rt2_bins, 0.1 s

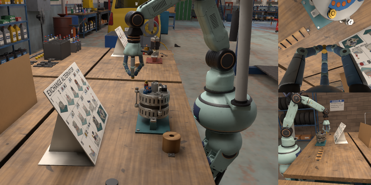R 438 176 205, 1 0 -100, 86 51 1, 11, tips 0 -14 146, 11 6 146, -12 7 146. Base. Camera 358 1418 536, 4 -95 -32, -100 -5 3

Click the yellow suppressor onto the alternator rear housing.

0 117 141 135 128 128 124 255 128 128 128 128 128 128 128 128 128 128 128 128
